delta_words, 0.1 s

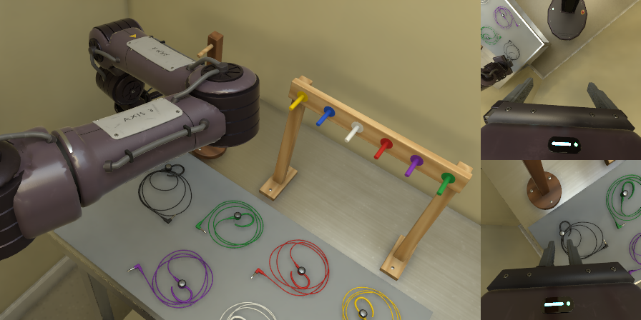R -97 829 677, 27 96 9, 43 -3 -90, 24. L -434 411 545, 0 100 0, -99 0 -16, 110. Camera 911, 7 78 62, 100 -9 0

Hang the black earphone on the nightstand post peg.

R right 3 down 8 cw 4 tipright 1 L right 0 tipaway 0
